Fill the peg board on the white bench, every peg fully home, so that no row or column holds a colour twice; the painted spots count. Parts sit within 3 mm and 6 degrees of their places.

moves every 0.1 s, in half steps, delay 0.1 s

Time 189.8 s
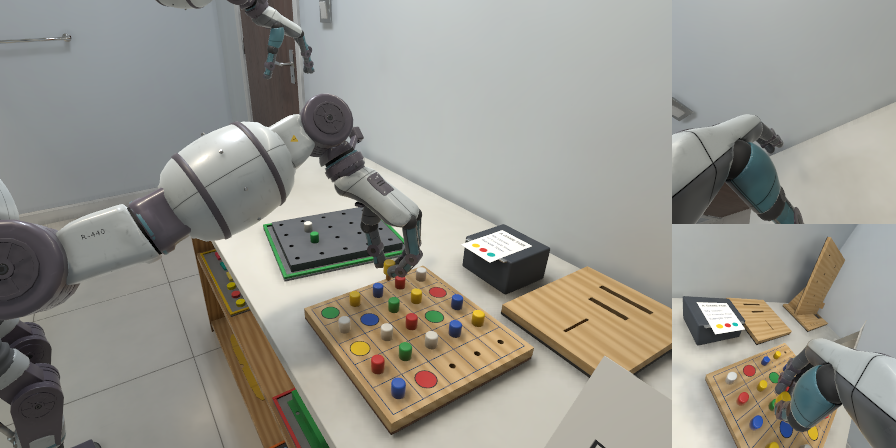C528 R521601396499600501582501443010t522544652i533573654m509574654e401570355 L464545569500600500423500437119t522514652i530370654m506370654e330479574

R554500397500508498500t501517495i499492498m499491496
R553500401500508498500t501518494i499492497
R547504411500506498500m500491496
R541508422500506498500t501516494
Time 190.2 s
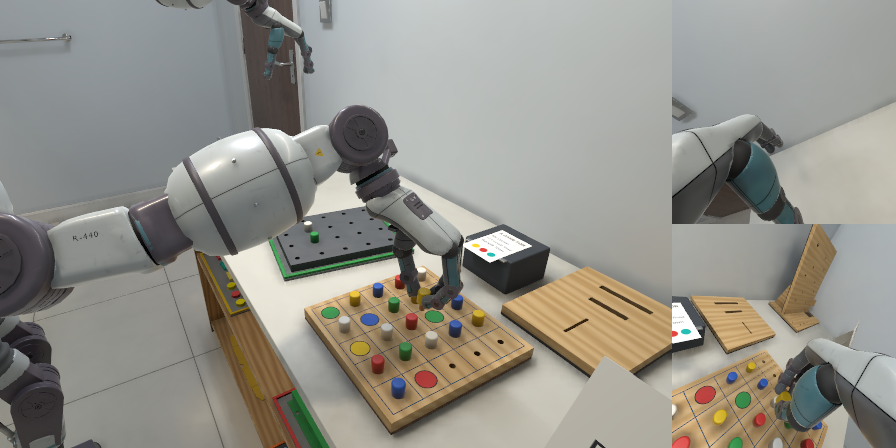C528 R532601375500600501579501438009t521545652i534573654m508574654e405564350 L464545568500600500423500437119t522514652i530370654m506370654e330479574

R532516436498506498500i498493498
R523520454
R514524477
R506522491
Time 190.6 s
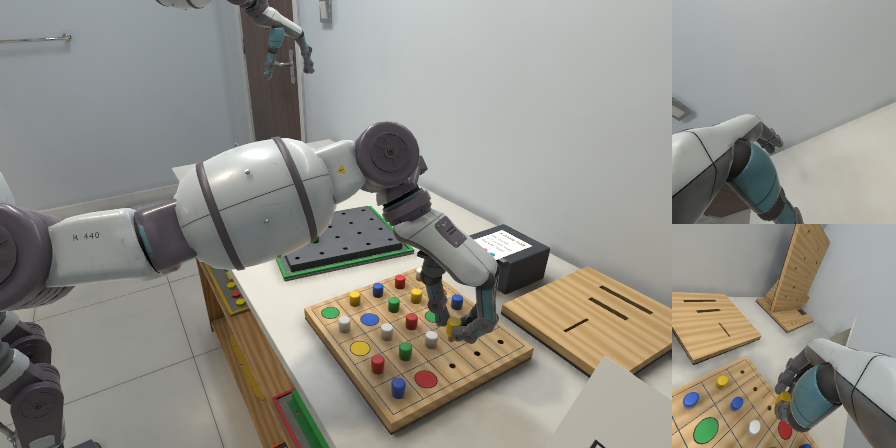C528 R538604363500600500577500436009t521545652i533573654m509574654e407562349 L464545569500600500423500437119t522514652i530370654m506370654e330479574

R502516500t500510497i499496498m500494497
R500510500t499509497
Rm500494498
Rt500511497i499495499
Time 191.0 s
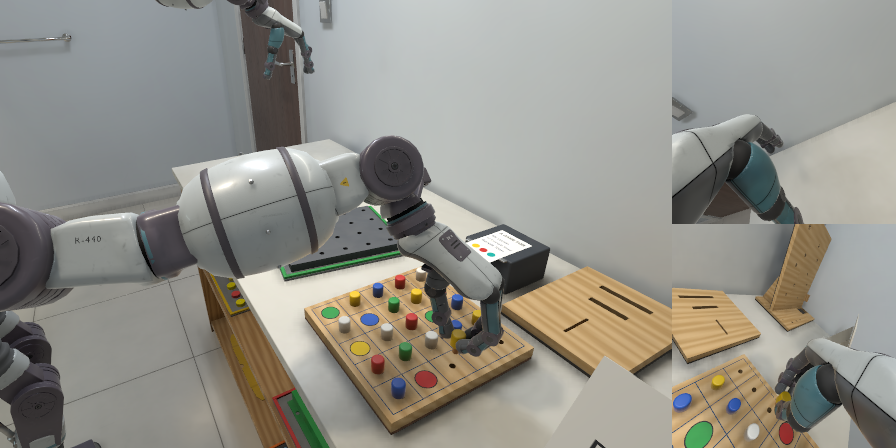C528 R538607363500600500577500436010t521544652i533573653m509574654e406562349 L464545569500600500423500437119t522514652i530370654m506370654e330479574

Rt500512496m500493497
Ri499494498m500492497
R498502500i499495498
R498518502t500511497m500493497
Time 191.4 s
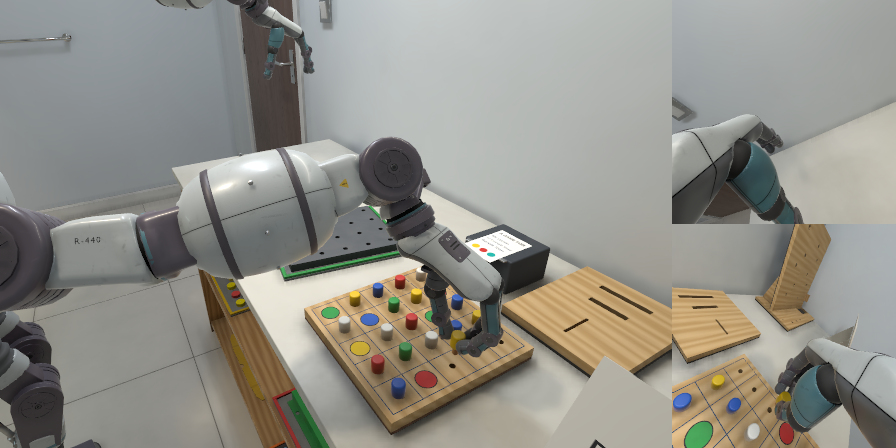C528 R538607363500600500577500436009t521544652i533573654m509574654e406562349 L464545569500600500423500437119t522514652i530370654m506370654e330479574

R498532502
R498536502
R500528500
R500520500502500500500
